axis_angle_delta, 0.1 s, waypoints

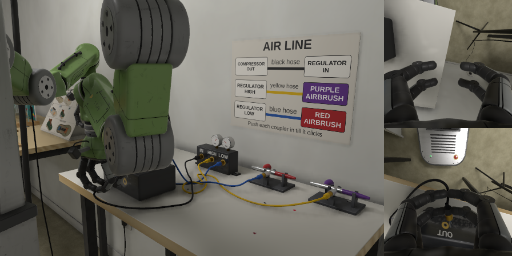R 237 39 45, 3 2 -100, -6 100 2, 0, tips 18 -7 131, 18 6 131, -18 12 129, -18 -13 129. L 488 322 135, 0 0 -100, 11 99 0, 40, tips 19 28 130, 18 -28 131, -18 -28 131, -18 28 131. Base. Camera -329 -535 362, 86 47 -20, 48 -88 0

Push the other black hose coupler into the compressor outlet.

right position: 0.0 2.2 -0.8; rotation: -0.03 -0.01 -1.00 21.0; gripper: 0.0; thumb: 0.0 1.7 -1.5; index: 0.0 -2.7 -2.2; middle: 0.0 -2.5 -1.7; ring: 0.0 2.4 -1.7
left position: 0.0 0.0 0.0; rotation: -0.98 -0.05 -0.22 0.3; thumb: 0.0 0.0 0.1; index: 0.0 0.0 0.0; middle: 0.0 -0.1 0.0; ring: 0.0 0.0 0.0
base: 0.1 0.0 0.0
